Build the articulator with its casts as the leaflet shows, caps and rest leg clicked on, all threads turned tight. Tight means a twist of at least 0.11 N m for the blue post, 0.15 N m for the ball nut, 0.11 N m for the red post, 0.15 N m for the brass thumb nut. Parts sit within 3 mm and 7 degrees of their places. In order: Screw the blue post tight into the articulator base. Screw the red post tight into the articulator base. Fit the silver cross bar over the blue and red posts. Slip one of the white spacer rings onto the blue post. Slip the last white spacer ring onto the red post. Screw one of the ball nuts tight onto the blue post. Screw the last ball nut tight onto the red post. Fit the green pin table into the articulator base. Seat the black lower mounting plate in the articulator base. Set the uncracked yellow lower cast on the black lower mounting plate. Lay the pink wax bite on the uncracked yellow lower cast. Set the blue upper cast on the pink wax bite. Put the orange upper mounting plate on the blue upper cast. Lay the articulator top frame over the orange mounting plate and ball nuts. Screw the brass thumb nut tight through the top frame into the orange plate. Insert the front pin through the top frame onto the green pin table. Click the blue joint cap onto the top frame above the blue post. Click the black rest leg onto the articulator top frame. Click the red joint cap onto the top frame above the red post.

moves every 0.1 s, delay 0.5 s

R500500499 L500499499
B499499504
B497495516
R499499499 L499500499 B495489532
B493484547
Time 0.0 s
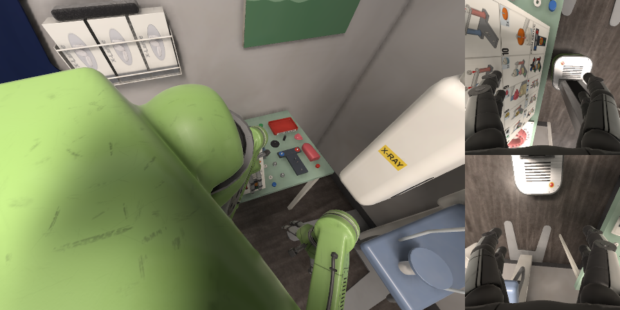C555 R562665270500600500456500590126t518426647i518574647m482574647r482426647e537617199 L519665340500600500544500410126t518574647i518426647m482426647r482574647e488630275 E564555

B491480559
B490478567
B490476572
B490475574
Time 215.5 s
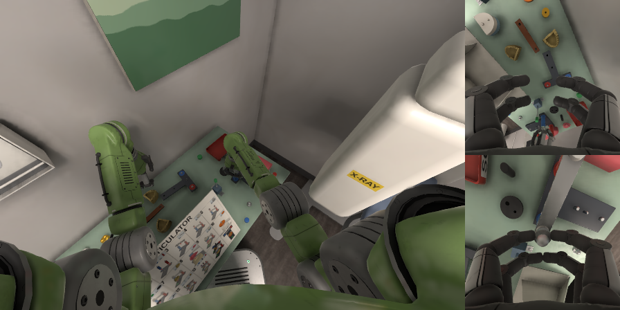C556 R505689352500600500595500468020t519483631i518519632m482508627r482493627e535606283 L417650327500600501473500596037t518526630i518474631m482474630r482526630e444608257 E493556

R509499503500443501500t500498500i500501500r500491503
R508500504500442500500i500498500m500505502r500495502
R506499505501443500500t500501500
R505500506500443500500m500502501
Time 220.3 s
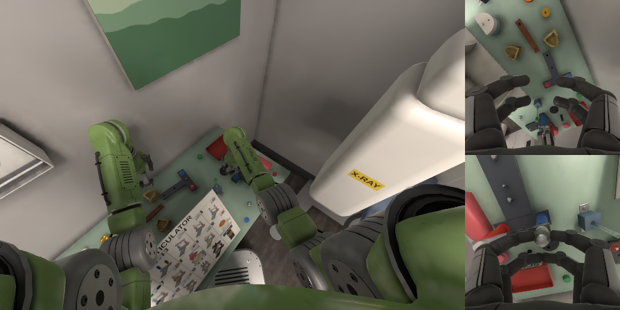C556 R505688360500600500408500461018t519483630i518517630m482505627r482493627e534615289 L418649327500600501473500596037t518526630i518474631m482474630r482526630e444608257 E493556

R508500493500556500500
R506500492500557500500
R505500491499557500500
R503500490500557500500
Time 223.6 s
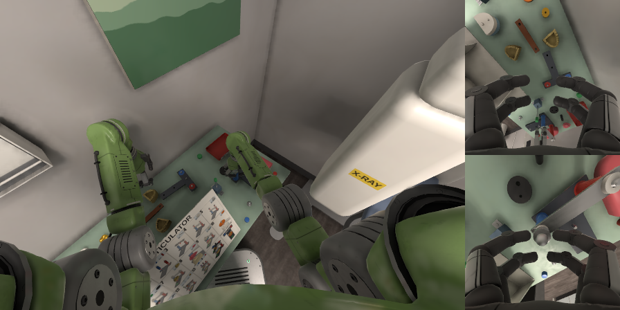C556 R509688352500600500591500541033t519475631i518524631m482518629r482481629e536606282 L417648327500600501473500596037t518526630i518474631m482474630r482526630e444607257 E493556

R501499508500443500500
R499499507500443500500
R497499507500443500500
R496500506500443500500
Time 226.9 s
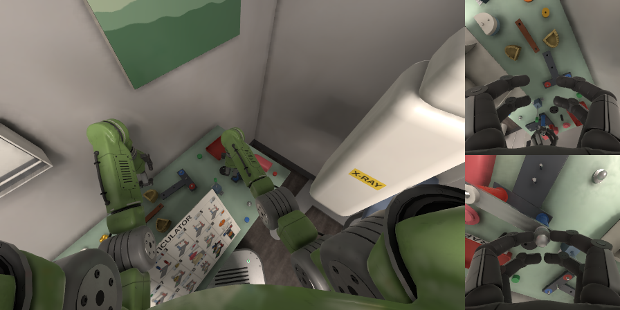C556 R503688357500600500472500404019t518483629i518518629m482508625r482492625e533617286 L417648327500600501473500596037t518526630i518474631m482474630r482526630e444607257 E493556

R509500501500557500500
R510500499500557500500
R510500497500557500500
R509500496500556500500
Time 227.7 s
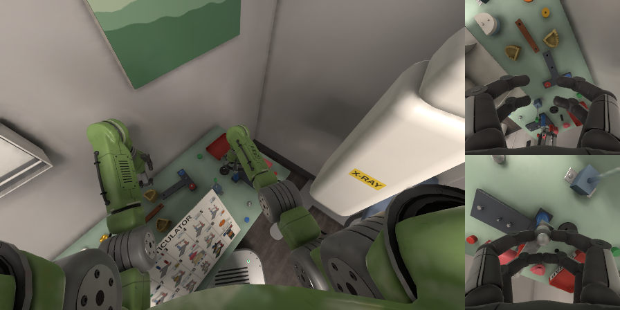C556 R509688360500600500406500534018t519484630i518518630m482507626r482493626e535611288 L417648327500600501473500596037t518526630i518474631m482474630r482526630e444607257 E493556

R503500491500557500500
R501500491500557500500e501499494
R499500491500557500500e501503494
R497500491500557500500e500502495
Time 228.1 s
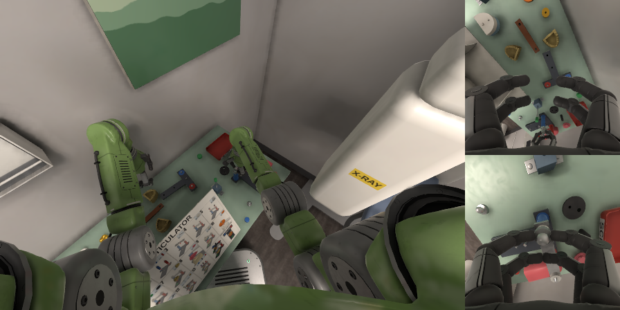C556 R511688357500600500461500592017t519484630i518518630m482507626r482493626e537609286 L417648327500600500473500596037t518526630i518474631m482474630r482526630e444607257 E493556

R496500493500557500500e499500497
R495500494500557500500e499502498
R494500495500557500500t499509495i501488494e498501499
R493500497500557500500e497499501
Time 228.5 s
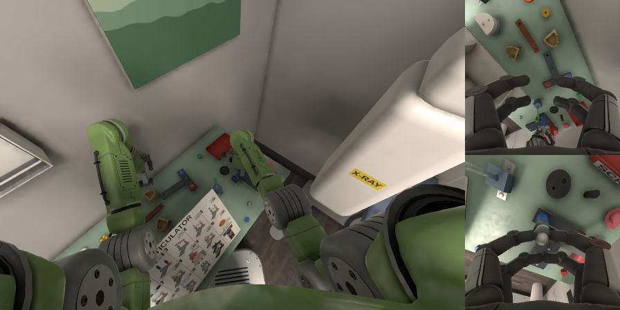C556 R511687354500600500541500591017t519484630i518517630m482507626r482493626e537608283 L418648327500600500473500596037t518526630i518474631m482474630r482526630e444606257 E493556

R493500499500557500500i501488494e496500503
R494500500500553500500i501488494e496499504
R496500500500534500500i501488494e498499503
R500500499500513500500i501488494 L501499499
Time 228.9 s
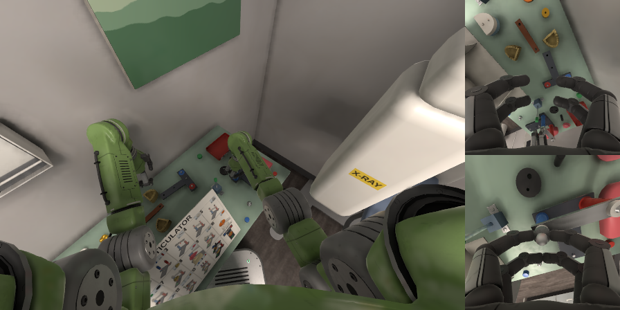C556 R509688352500600500595500532017t519483631i518517630m482507626r482493626e537608281 L418648327500600500473500596037t518526630i518474631m482474630r482526630e444607257 E493556

Ri501488494
Ri501488494
R501499499500500500500i501488494
Ri501488494
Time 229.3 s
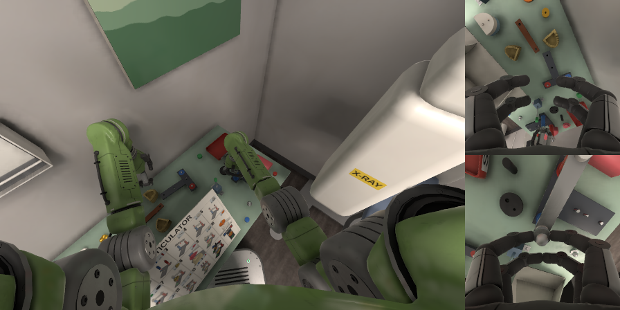C556 R506688352500600500593500464017t518483630i518517630m482507626r482493626e535608282 L418648327500600501473500596037t518526630i518474631m482474630r482526630e444607257 E493556

Ri501488494
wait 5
Ri501489495
R502500499500499500500t500504498i501494498m500499500r500501500
R502500499500497501500t500499500i500499500m500501500r500499500
R502500498500496501500i500501500
R503500498500492500500t500499500i500502500m500502500r500498500
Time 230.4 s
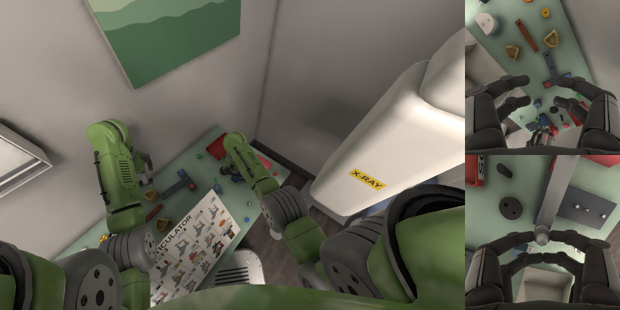C556 R505688351500600500593500462017t518483630i518517630m482507626r482493626e535608282 L417648327500600500473500596037t518526630i518474631m482474630r482526630e444607257 E493556

R505500499500474500500t500499500i500502500m500502500r500498500
R508500499500455500500t500497499i500503499m500504500r500496500
R509500499500445500500t500494500i500506500m500511502r500489502
R509500500500443500500i500505500m500511503r500488503
R508499503500442501500t501498500i500502500m500509503r500490503
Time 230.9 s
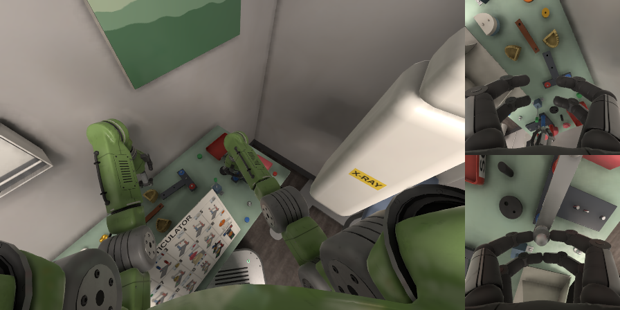C556 R506688351500600500594500467021t518481631i518518631m482508626r482492626e535608282 L417648327500600501473500596037t518526630i518474631m482474630r482526630e444607257 E493556

R508499505500442501500t501501500m500506503r500494503
R506499506500442500500t500502500i500499500
R504499507501442500500t500502500
R503499508501442500500
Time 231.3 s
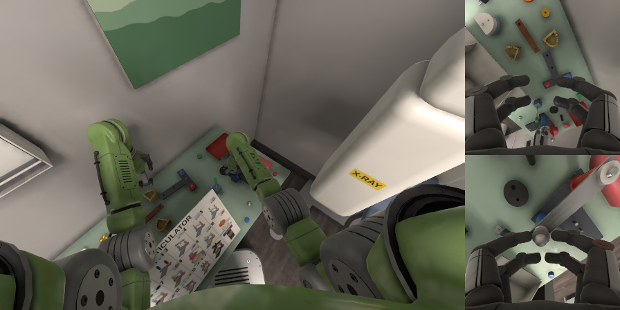C556 R509688351500600500596500529030t518476631i518522630m482515627r482486627e537610281 L417648327500600500473500596037t518526630i518474631m482474630r482526630e444607257 E493556

R501499508500442500500
R499499507500442500500
R497499507500442500500
R496500506500442500500
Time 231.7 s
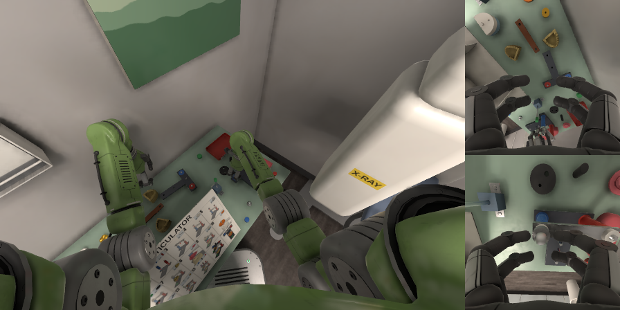C556 R511688354500600500542500591031t518476631i518523630m482522630r482478630e537613282 L417648327500600501473500596037t518526630i518474631m482474630r482526630e444607257 E493556

R494499506500442500500
R493500503500443500500
R493499502501443501500
R493499500501442501500e497509502 Le500499501
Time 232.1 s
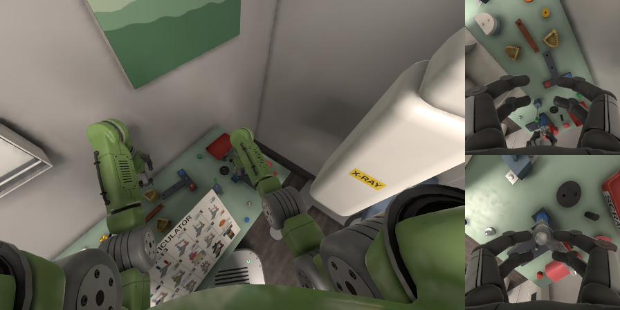C556 R511688357500600500460500592029t519477631i518523630m482522631r482478631e536614286 L417648327500600501473500596037t518526630i518474631m482474630r482526630e444607257 E493556

R492499498500442500500
R492499497500442500500
R492499496500442500500
R494500493500442500500
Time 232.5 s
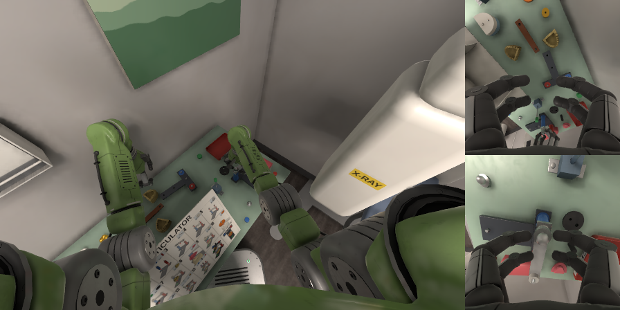C556 R508688360500600500405500532029t519477631i518523630m482522631r482478631e535616288 L417648327500600500473500596037t518526630i518474631m482474630r482526630e444607257 E493556

R495499492500443500500
R497500491500443500500
R498500491500446501500
R500500494500465501500
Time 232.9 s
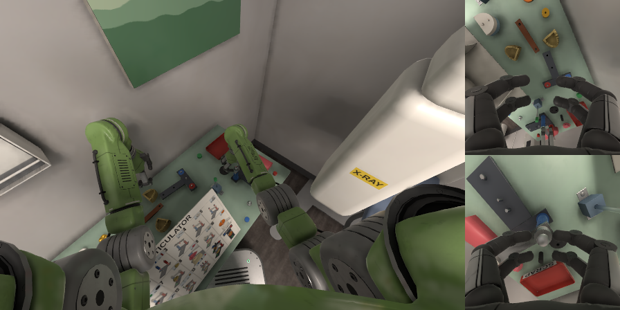C556 R505687359500600500413500451029t519477631i518523630m482522631r482478631e534618288 L417647327500600500473500596037t518526630i518474631m482474630r482526630e444605257 E493556

hold
R501499499
hold
Rt500503500i500497500m500497500r500503500
